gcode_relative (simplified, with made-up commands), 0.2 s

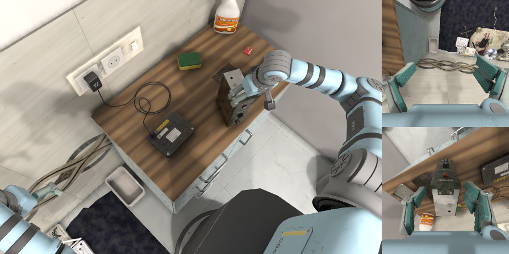R 331 -420 217, 18 -12 -98, 55 83 0, 84. L 552 212 273, 0 0 -100, 0 100 0, 120. Camera 247 53 952, 20 -34 -92, -80 -59 4

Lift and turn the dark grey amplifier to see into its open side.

T1 G91 G1 X-1.6 Y0.4 Z-18.3 A-0.6 B-0.8 C0.1 S83.9
